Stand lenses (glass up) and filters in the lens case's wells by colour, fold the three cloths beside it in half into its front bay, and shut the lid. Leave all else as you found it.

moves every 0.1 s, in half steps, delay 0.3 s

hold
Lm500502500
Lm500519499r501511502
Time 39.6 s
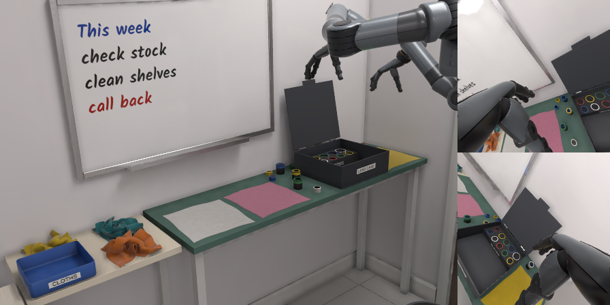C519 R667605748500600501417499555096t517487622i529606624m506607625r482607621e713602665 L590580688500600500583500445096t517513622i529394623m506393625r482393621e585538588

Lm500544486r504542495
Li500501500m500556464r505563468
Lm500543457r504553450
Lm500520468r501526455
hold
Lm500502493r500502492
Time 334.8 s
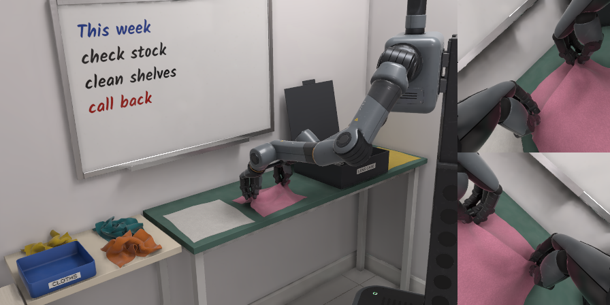C519 R549685685500600499429500571000t517547618i525560624m506559624r487554620e645627712 L518685655500600498545498411000t519458621i524444625m506449624r487452621e591616575

hold
Lt503472485
Lt503471485i498524489m500513494
R500498500 L500498500m500513493
R500494500 L500494502t503471484
R500488500 L500488502t503470484i498525489m500513493
R500484500 L500482502
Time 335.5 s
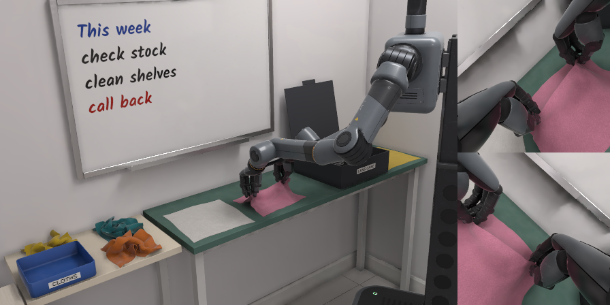C519 R549684685500600499429500571000t517547618i525560624m506559624r487554620e645627712 L518684655500600498545498411000t519458621i524444625m506450625r487452621e591615575

R500478500 L500476502i498525488
R502472500 L500472502i498525488m500513493
R502470500 L498470502t503469483
R500470498 L498468504
R500470498 L498468504
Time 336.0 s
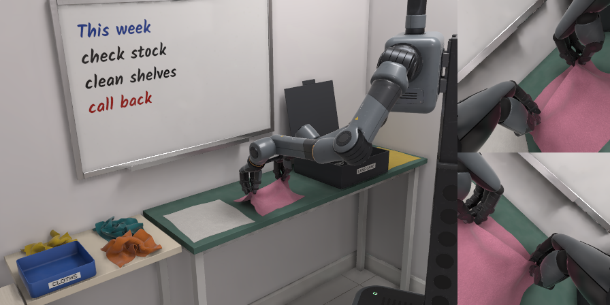C519 R549679685500600499429500571000t517547618i525560624m506559624r487554620e646627712 L518680655500600498545499411000t519458622i524444626m506450626r487452621e590614574

R500470498e494496508 L498468504502500502500
R502470500 L500468502
R500468500 L500468502
R500468500 L498468502
R500468498 L498468504
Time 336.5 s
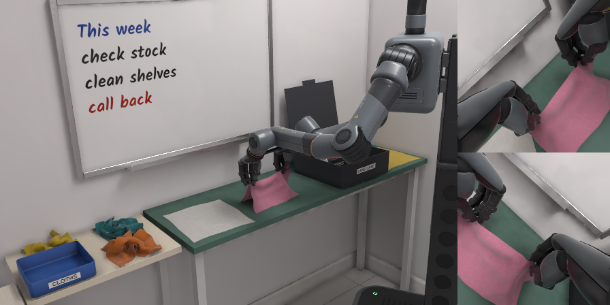C519 R549670684500600499429500571000t517547618i525560624m506559624r487554620e645626714 L517671656499600499545500411000t519458622i524444626m506450626r487452621e589612572

R500472498 L500472504
R502476498 L500476504
R502482500 L500482502
R500486500 L500486502
R500492500 L500490500
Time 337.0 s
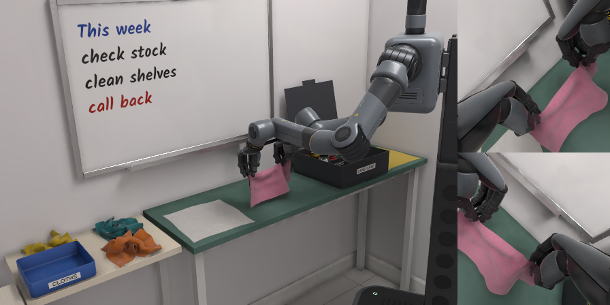C519 R550663684500600499429500571000t517547618i525560624m506559624r487554620e644626714 L517663657499600499545500411000t519458622i524444626m506450626r487452621e588610571

hold
R500500500
hold
hold
hold
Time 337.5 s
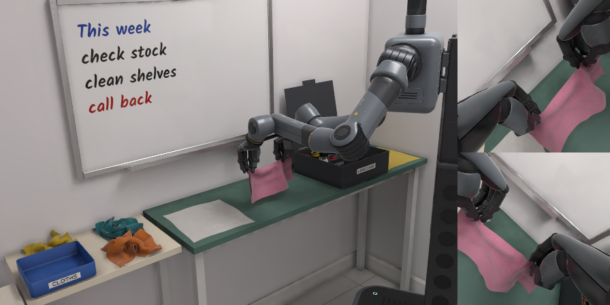C519 R550661684500600499429500571000t517547618i525560624m506559624r487554620e644626713 L517661657499600499545500411000t519458622i524444626m506450626r487452621e587610571

hold
hold
hold
hold
R504490502502498500500 L504492502500498500500
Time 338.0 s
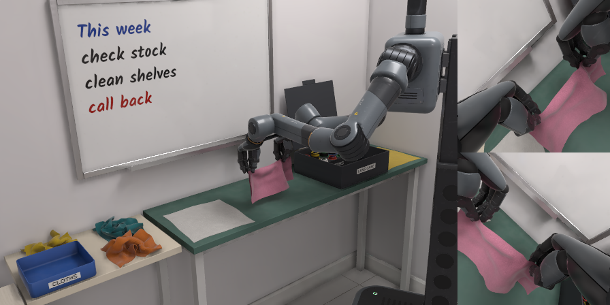C519 R550661684500600499429500571000t517547618i525560624m506559624r487554620e644626713 L517661657499600499545500411000t519458622i524444626m506450626r487452621e587610571

R508482506502496500500 L508484504500496500500
R510472510500496500500 L514474507500496500500
R513464514500496500500 L518464509500496500500
R517454517500494500500 L522454511500494500500
R519450521500494500500 L526448513500494500500
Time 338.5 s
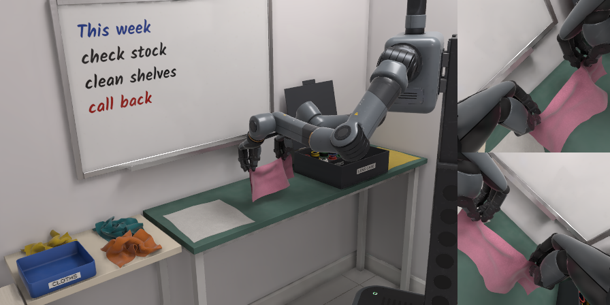C519 R551656685500600500427500569000t517547618i525560624m506559624r487554620e645626715 L519656658499600499547500412000t519458622i524444626m506450626r487452621e588610570

R521446523500494500500e507498526 L528446513500494498500
R523446525500492500500 L529446515500492498500
R525450529500490500500 L535450517500490500500
R529458533500488498500e517496541 L543458522500488500500m500513492
R535468539500486498500e524496549 L551468524500486500500
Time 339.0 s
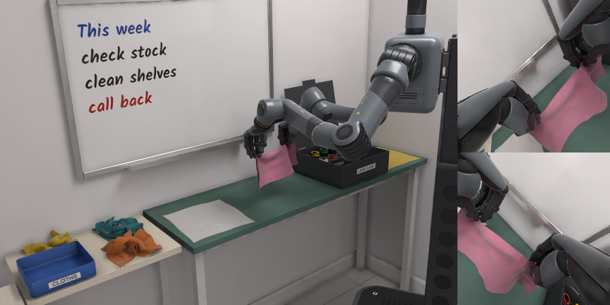C519 R557642691499600500423499563000t517547618i525560624m506559624r487554620e647626721 L526642662500600500553500416000t519458622i524444626m506450626r487452621e588609569

R536476543500484500500e536498547 L555476526500484500500
R538486545500482500500 L559484528500482498500
R540490545500482500500 L561492528498482498500
R540496545500480500500 L561496528498482500500
R538498547500480500500 L561498528500480500500
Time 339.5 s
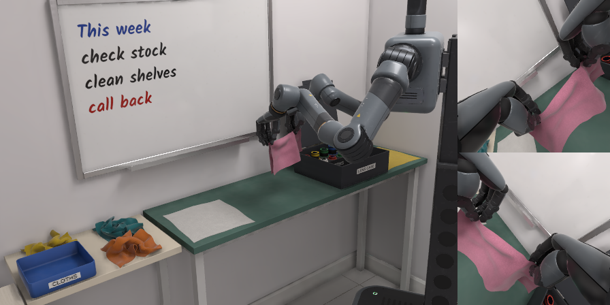C519 R566635702499600500414500551000t517547618i525560624m506558624r487554620e656626732 L540635669500600500566500425000t519458622i524444626m506450626r487452621e591613571

R538498547502482498500 L563500528500480500500
R538498543502482498500 L561498530500482500500
R533500537500484500500m500489495 L553498526500484500500
R527500533500486500500 L543498522500488500500
R519498525500490500500e535486523 L533500517500490498500
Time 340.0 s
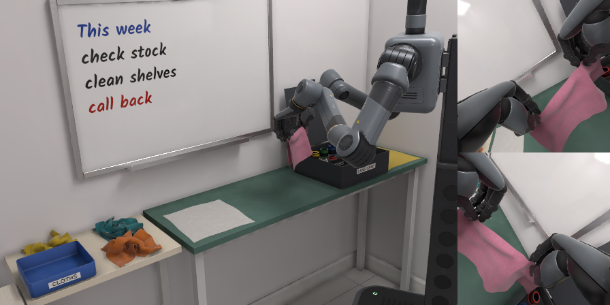C519 R577635714500600500406500535000t517547618i525560624m506558624r487554620e672624742 L557635677499600500578500437000t519458622i524444626m506450625r487452621e594619578

R513498516500494500500i498479491 L524500511500492498500
R508500508500496500500t504521489 L512500504
Rr500499500 L504500502
hold
hold
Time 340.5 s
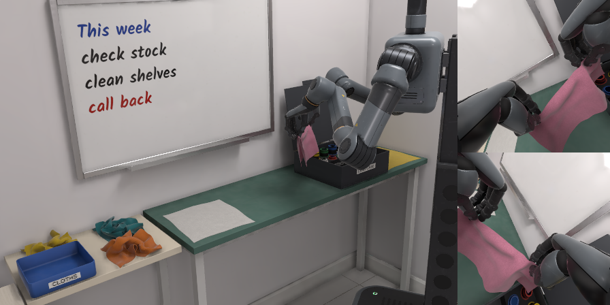C519 R581634719499600500404499528000t517547618i525560624m506558624r487554620e681621747 L563635680499600500582500443000t519458622i524444626m506450625r487452621e596622584

Ri498478491m500488495
hold
B500500498
Rt504522488r500499500 B498500489
Rt504523488i498478490m500488494 B494500474
B491500457
R506498502 B489501444
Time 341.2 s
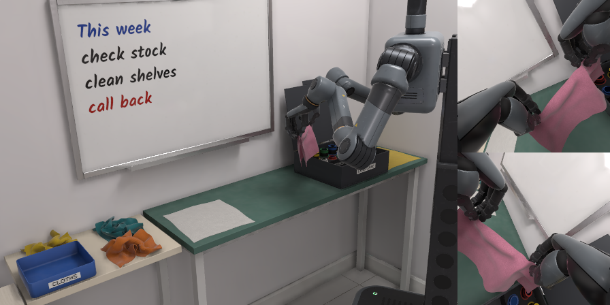C519 R581634719499600500404499528000t517547619i525559625m506558625r487553620e682621747 L563635680500600500582500443000t519458622i524444626m506450625r487452621e596622585

Ri498477490 L504498502 B487501435
R502500502 L502500502 B485501430
B484501429
R500500498500502500500 B485501429
Rr500499500 B486501433
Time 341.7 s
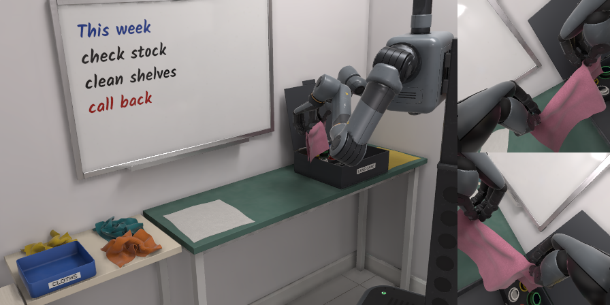C519 R601634732499600500411499546000t517547619i525560625m506558625r487552620e708621739 L576635697500600500570500429000t519458622i524444626m506450625r487452621e590622598

R500500500 B487501440
B489501451
B492500465
B496500480
R496500500
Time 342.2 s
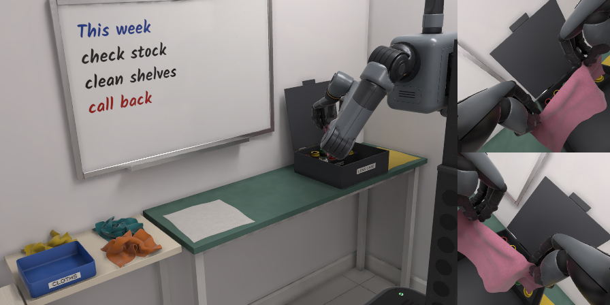C519 R633635743499600500427499568000t517547619i525560625m506558625r487551620e735621723 L600635715499600500549500413000t519458622i524444626m506450625r487452621e587622615

R494500500m500487494 L494500500
L496500500
R500500500500498500500
hold
hold
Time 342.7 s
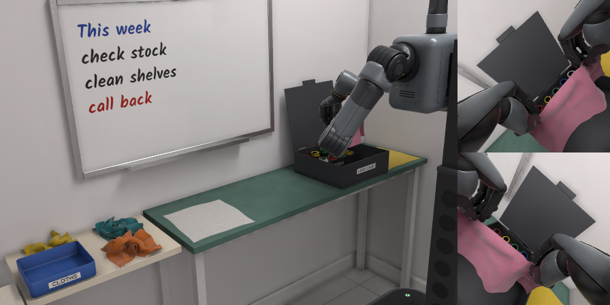C519 R637634743499600500429499571000t517547619i525560625m506558625r487551620e738621721 L603635717499600500546500411000t519458622i524444626m506451625r487452621e586622617

hold
hold
hold
hold
hold
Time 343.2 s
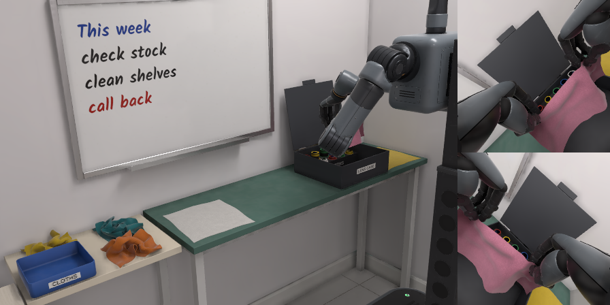C519 R637634743499600500428499570000t517547619i525560625m506558625r487551620e738621721 L603635717499600500546500411000t519458622i524444626m506451625r487452621e586622617

hold
hold
hold
hold
hold
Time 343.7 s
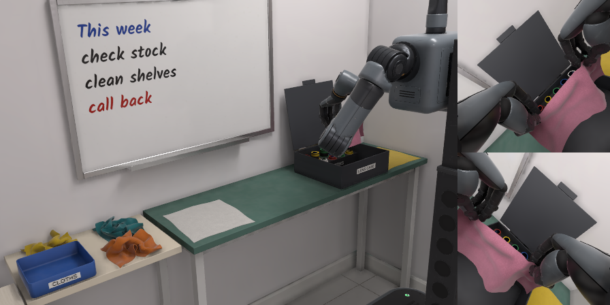C519 R637635743499600500428499570000t517547619i525560625m506558625r487551620e738621721 L603635717499600500546500411000t519458622i524444626m506451625r487452621e586622617

hold
hold
hold
hold
hold
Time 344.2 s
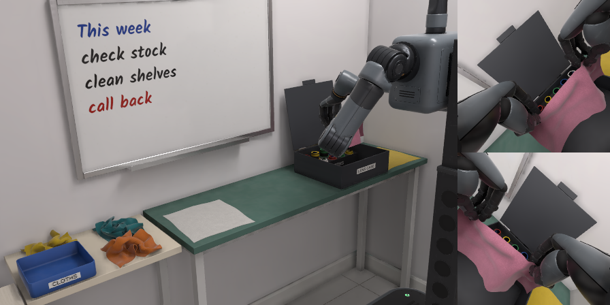C519 R637634743499600500428499570000t517547619i525560625m506558625r487551620e738621721 L603635717499600500546500411000t519458622i524444626m506451625r487452621e586622617

hold
hold
hold
hold
hold
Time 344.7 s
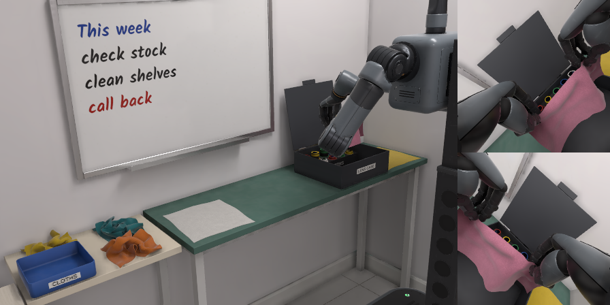C519 R637634743499600500428499570000t517547619i525560625m506558625r487551620e738621721 L603635717499600500546500411000t519458622i524444626m506451625r487452621e586622617

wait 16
R502504498500498500500 L502504500500496500500
R504508494500496498500 L506510500500494500500
R508514492 L508516498
R510520492500502500500 L508520496500502500500
R512526490500506502500 L510526496500506500500
R514530489500506500500 L510530496500506500500
R516530489500506500500 L510530494500506500500
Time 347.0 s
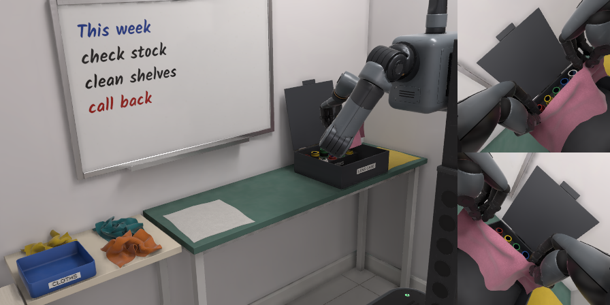C519 R638637742500600500427500569000t517547619i525560625m506558625r487551620e741621719 L604637717500600500548500412000t519458622i524444626m506451625r487452621e588623616

R518532489500506500500 L512532494500506500500
R516532489500506500500 L512532494500506500500
R514532487500506500500 L510532494500506500500
R513532484500506500500 L508532492
R513532484 L508532490500504500500
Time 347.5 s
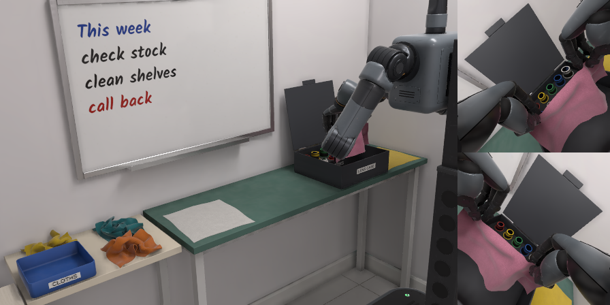C519 R642646739500600500432500573000t517547619i525560625m506558625r487551620e746621713 L607646716499600499542500409000t519458622i524444626m506451625r487452621e589623612

R511532486500504500500 L508532488
R511534486500504500500 L508532488500504500500
R511532484500504500500 L508532488500504500500
R513530482502504500500 L508530488500504500500
R515526479500504500500 L511526484500504500500e499494480
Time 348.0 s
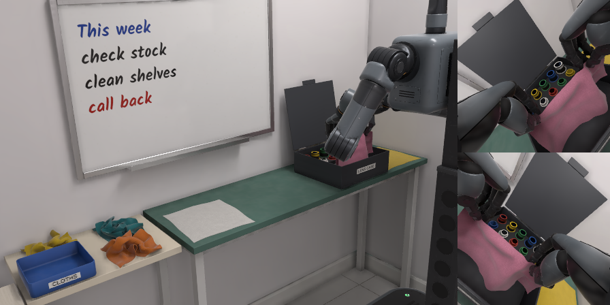C519 R645654735500600500435500576000t517547619i525560625m506558625r487551620e750622707 L609654713499600499539500408000t519458622i524444626m506451625r487452621e590623607

R519520475500504500500 L515520481502504500500e499494478
R521516471500504500500 L519516477500504500500
R521514471500504500500e521492483 L519514477500504498500
R515520481 L513518482500504500500
R506528490500502500500 L506528490500502500500
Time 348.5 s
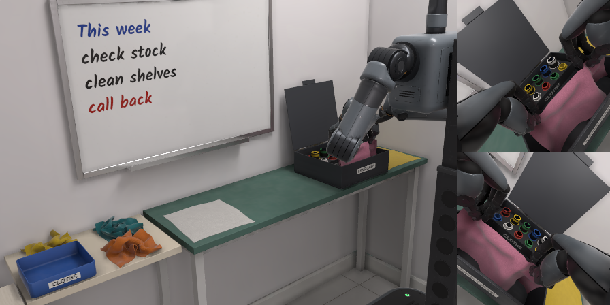C519 R649661730500600500437500578000t517547619i525560625m506558625r487551620e755621701 L612661709499600500536500407000t519458622i524444626m506451625r487452621e591623601

R498530504502500500500 L498530504502500500500
R489528514 L491528514502498500500
R483524521504498502500 L485526517504498502500
R483522523506496504500 L483524517506496504500
R483522523506496504500 L485524517506496504500
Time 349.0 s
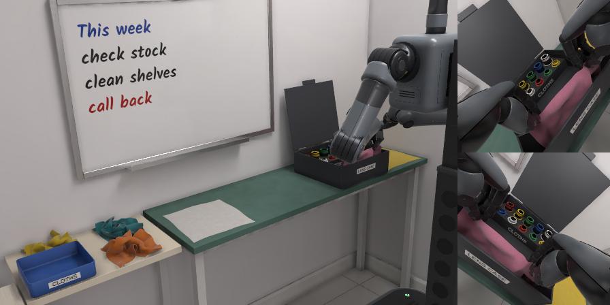C519 R652667727500600501439499579000t517547619i525559625m506558625r487551620e756620699 L614668707499600500534501406000t519458622i524444626m506451625r487452621e592623599

R483524523506496504500 L487524518506496502500
R483524523508496504500 L485522519508496504500
R485522521508496504500 L487520518508496504500
R489514514 L494514510
R496504504502498502500 L498504502502498500500
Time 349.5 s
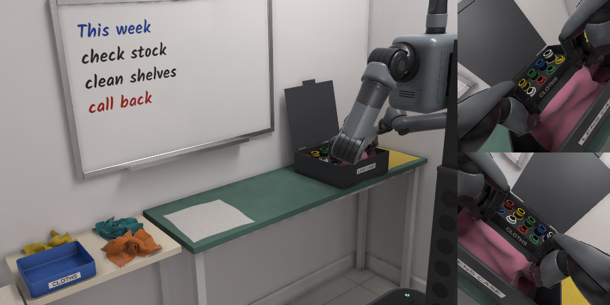C519 R646674734496600507436492576000t517547619i525559625m506558625r487551620e753622702 L610675712496600506538507408000t519458622i524444626m506451625r487452621e594624601

hold
hold
hold
R502496500498500500500 L502496498
R506490498 L504490494498498500500
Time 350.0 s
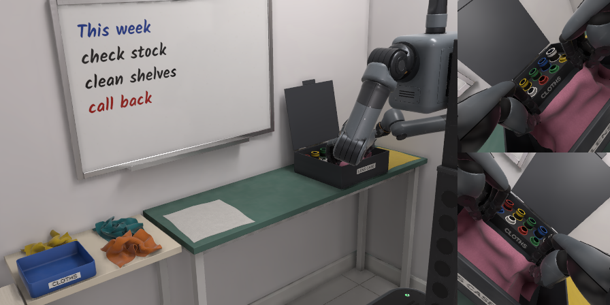C519 R645676736495599509435490575000t517547619i525559625m506558625r487551620e753622702 L609676714495600508539509408000t519458622i524444626m506451625r487452621e595625601

R508482494496498498500 L508482492
R510476492 L512476490496498500500e496498500
R512470492496496498500 L514470487496496498500
R514466491496496496500e515486515 L517464485496496496500
R514464489494496496500e513486514 L519464483494496496500
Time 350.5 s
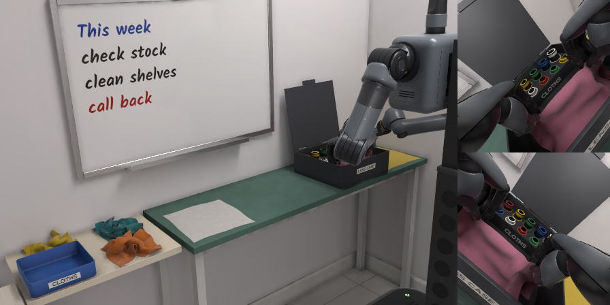C519 R646673735495600507434492575000t517547619i525559625m506558625r487551620e754621703 L611673712495600506540508409000t519458622i524444626m506451625r487452621e595625601

R514464487494496496500e514486511 L519464483494496498500
R516466487496496496500e516486507 L521466483496496498500
R519468485498496498500e518484505 L523468481496496498500
R521470483496496498500e520484501 L523470479496496498500
R521472481e520484497 L523474477496496498500
